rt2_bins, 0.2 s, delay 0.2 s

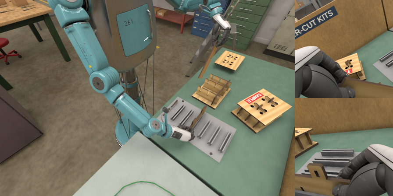R 528 -92 940, 1 80 -60, 100 -3 -2, 2, tips 16 38 124, 21 55 126, 5 56 126. L 419 281 1205, 8 -29 -95, -99 7 -11, 1, tips 15 -38 124, 20 -54 125, 4 -53 125. Base. Camera 622 -494 1587, -45 49 -74, 75 66 -2

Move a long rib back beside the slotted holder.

0 128 128 128 128 128 128 233 128 126 128 128 130 128 128 130 128 128 128 128 128 128 128 254 128 128 128 128 128 128 128 128 128 128 128 128
